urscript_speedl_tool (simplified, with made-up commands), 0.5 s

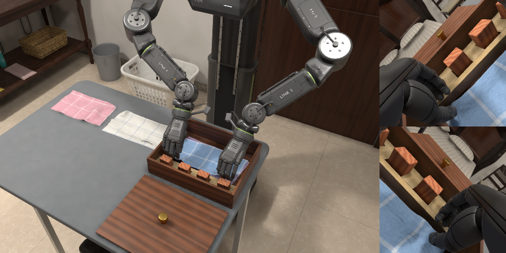R -39 799 775, -4 99 -11, -34 -11 -93, 17, tips 13 24 105, 17 54 106, 3 54 105, -11 55 102, -23 57 92. L 110 799 695, -7 99 -9, 61 12 79, 18, tips 13 -24 105, 17 -54 105, 4 -54 105, -10 -54 103, -23 -57 92. Base. Camera 848, 0 66 75, 100 0 0

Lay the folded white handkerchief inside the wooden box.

right: speedl(in_tool([-0.002, 0.021, -0.063, -0.03, 0.00, 0.00]), a=5)
right: rq_move(199)
right: set_thumb([0.000, 0.000, 0.000])
right: set_index([0.000, 0.000, 0.000])
right: set_middle([0.000, 0.000, 0.000])
right: set_ring([0.000, 0.000, 0.000])
right: set_little([0.000, 0.000, 0.000])
left: speedl(in_tool([-0.002, -0.022, -0.063, 0.02, 0.00, 0.00]), a=5)
left: rq_move(199)
left: set_thumb([0.000, 0.000, 0.000])
left: set_index([0.000, 0.000, 0.000])
left: set_middle([0.000, 0.000, 0.000])
left: set_ring([0.000, 0.000, 0.000])
left: set_little([0.000, 0.000, 0.000])
set_base([0.000, 0.000, 0.000])
